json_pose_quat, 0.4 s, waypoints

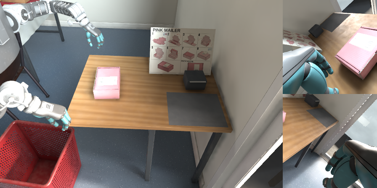R 446 -309 193, 0 0 -100, 98 21 0, 16, tips 15 32 124, 21 62 125, 4 62 125, -13 63 122. L 436 312 190, -4 0 -100, -98 21 3, 35, tips 15 -22 124, 20 -72 126, 4 -72 125, -13 -72 122. Base. Camera 799 -787 861, -4 72 -70, 100 8 2
{"right": {"position": [0.446, -0.309, 0.193], "rotation": [0.001, -0.630, -0.777, 0.002], "gripper": 0.016, "thumb": [0.015, 0.032, 0.124], "index": [0.021, 0.062, 0.125], "middle": [0.004, 0.062, 0.125], "ring": [-0.013, 0.063, 0.122]}, "left": {"position": [0.436, 0.312, 0.190], "rotation": [0.013, 0.629, -0.777, -0.012], "gripper": 0.035, "thumb": [0.015, -0.022, 0.124], "index": [0.020, -0.072, 0.126], "middle": [0.004, -0.072, 0.125], "ring": [-0.013, -0.072, 0.122]}, "base": [0.000, 0.000, 0.000]}

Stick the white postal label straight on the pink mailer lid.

{"right": {"position": [0.448, -0.310, 0.193], "rotation": [-0.002, -0.631, -0.776, 0.000], "index": [0.021, 0.063, 0.125]}, "left": {"position": [0.438, 0.312, 0.190], "rotation": [0.013, 0.628, -0.778, -0.013], "index": [0.021, -0.072, 0.125], "middle": [0.004, -0.073, 0.126], "ring": [-0.013, -0.073, 0.122]}, "base": [0.001, 0.000, 0.000]}
